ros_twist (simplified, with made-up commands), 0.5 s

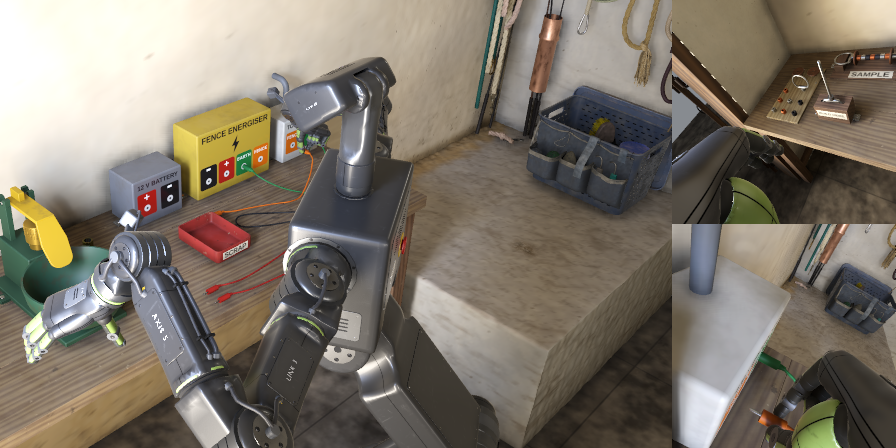R 294 -822 57, 17 -14 -98, -50 -87 4, 1, tips 16 35 124, 16 57 125, 6 45 63, -10 43 55, -22 42 50. L 351 369 323, 5 -17 -98, -94 -35 1, 96, tips 15 12 123, 21 -106 124, 4 -106 125, -13 -107 122, -28 -104 102. Base. Camera -169 1224 1181, 14 -82 -55, -97 -22 8

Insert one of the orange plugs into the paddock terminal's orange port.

right_twist: {linear: {x: 0.010, y: -0.006, z: 0.001}, angular: {x: 0.00, y: 0.00, z: 0.00}}
right_gripper: {position: 0.000}
right_thumb: {thumb_x: 0.000, thumb_y: -0.002, thumb_z: 0.002}
right_index: {index_x: 0.000, index_y: 0.000, index_z: 0.000}
right_middle: {middle_x: 0.000, middle_y: 0.000, middle_z: 0.000}
right_ring: {ring_x: 0.000, ring_y: -0.001, ring_z: 0.003}
right_little: {little_x: 0.000, little_y: 0.000, little_z: 0.000}
left_twist: {linear: {x: 0.000, y: 0.000, z: 0.000}, angular: {x: 0.00, y: 0.00, z: 0.00}}
left_gripper: {position: 0.096}
left_thumb: {thumb_x: 0.000, thumb_y: 0.000, thumb_z: 0.000}
left_index: {index_x: 0.000, index_y: 0.000, index_z: 0.000}
left_middle: {middle_x: 0.000, middle_y: 0.000, middle_z: 0.000}
left_ring: {ring_x: 0.000, ring_y: 0.000, ring_z: 0.000}
left_little: {little_x: 0.000, little_y: 0.000, little_z: 0.000}
cmd_vel: {linear: {x: 0.000, y: 0.000}, angular: {z: 0.000}}
